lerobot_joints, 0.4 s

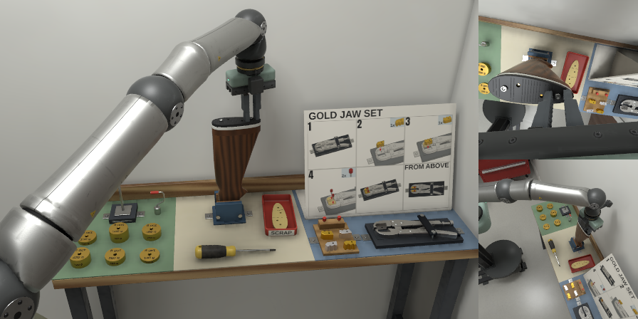R joints 38 63 12 26 -11 88 133, 635 -417 309, 4 -3 -100, 25 -97 4, 15. Torso joints 576. Camera -435 -286 821, 86 -8 -51, -10 -100 -1
{"j1.pos": 37.7, "j2.pos": 63.0, "j3.pos": 12.1, "j4.pos": 26.0, "j5.pos": -10.9, "j6.pos": 88.5, "j7.pos": 133.1, "grip.pos": 14, "t1.pos": 576.0}

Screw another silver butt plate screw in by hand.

{"j1.pos": 39.2, "j2.pos": 63.3, "j3.pos": 18.7, "j4.pos": 26.2, "j5.pos": -17.0, "j6.pos": 88.6, "j7.pos": 80.2, "grip.pos": 14, "t1.pos": 576.4}
